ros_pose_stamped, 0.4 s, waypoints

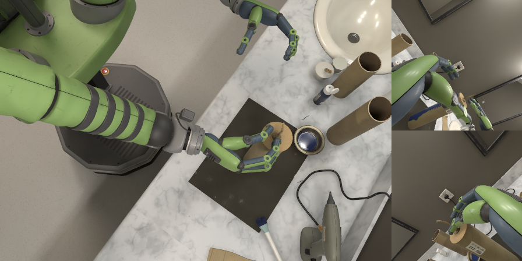R 731 41 341, 51 84 -16, 86 -52 1, 18, tips 15 25 146, 23 58 144, 6 59 144. L 611 206 356, 50 -86 9, -86 -50 1, 94, tips 15 14 145, 23 -95 144, 6 -96 144. Camera 702 -199 994, -16 23 -96, 82 58 0
right_pose: {position: {x: 0.7314, y: 0.0415, z: 0.3413}, orientation: {x: -0.663, y: -0.377, z: -0.565, w: 0.315}}
right_gripper: {position: 0.0184}
right_thumb: {thumb_x: 0.0151, thumb_y: 0.0249, thumb_z: 0.1465}
right_index: {index_x: 0.0229, index_y: 0.0577, index_z: 0.1440}
right_middle: {middle_x: 0.0061, middle_y: 0.0590, middle_z: 0.1436}
left_pose: {position: {x: 0.6106, y: 0.2061, z: 0.3555}, orientation: {x: 0.586, y: -0.335, z: 0.639, w: 0.370}}
left_gripper: {position: 0.0944}
left_thumb: {thumb_x: 0.0150, thumb_y: 0.0139, thumb_z: 0.1452}
left_index: {index_x: 0.0232, index_y: -0.0951, index_z: 0.1438}
left_middle: {middle_x: 0.0064, middle_y: -0.0958, middle_z: 0.1442}

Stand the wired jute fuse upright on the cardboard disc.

right_pose: {position: {x: 0.6742, y: -0.0011, z: 0.3531}, orientation: {x: -0.667, y: -0.374, z: -0.563, w: 0.313}}
right_gripper: {position: 0.0450}
right_thumb: {thumb_x: 0.0151, thumb_y: 0.0104, thumb_z: 0.1465}
right_index: {index_x: 0.0229, index_y: 0.0712, index_z: 0.1439}
right_middle: {middle_x: 0.0062, middle_y: 0.0712, middle_z: 0.1436}
left_pose: {position: {x: 0.6105, y: 0.2061, z: 0.3556}, orientation: {x: 0.586, y: -0.335, z: 0.638, w: 0.369}}
left_gripper: {position: 0.0955}
left_thumb: {thumb_x: 0.0148, thumb_y: 0.0145, thumb_z: 0.1449}
left_index: {index_x: 0.0232, index_y: -0.0953, index_z: 0.1437}
left_middle: {middle_x: 0.0063, middle_y: -0.0954, middle_z: 0.1442}
